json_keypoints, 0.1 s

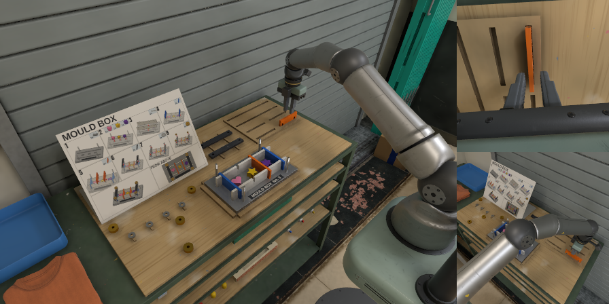R 686 -220 92, -1 0 -100, -100 -5 1, 21. Camera -15 710 807, 59 -49 -64, -65 -76 0
{"arm": {"points": [686.7, -220.4, 211.6, 706.3, -219.3, 91.5, 665.5, -221.5, 91.8]}}

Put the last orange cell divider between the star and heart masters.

{"arm": {"points": [690.3, -228.6, 197.6, 710.6, -228.7, 77.6, 669.7, -229.6, 77.7]}}
